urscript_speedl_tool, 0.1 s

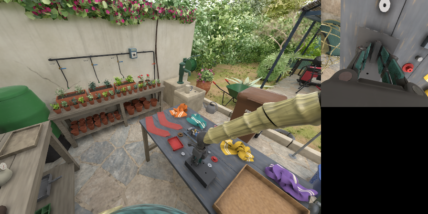R 252 733 412, 0 100 0, 83 0 56, 31. Base. Camera 810, 0 56 83, 100 0 0

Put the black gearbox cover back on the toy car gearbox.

speedl(in_tool([0.000, 0.000, 0.000, 0.00, 0.00, 0.00]), a=5)
rq_move(235)
set_base([0.000, 0.000, 0.00])
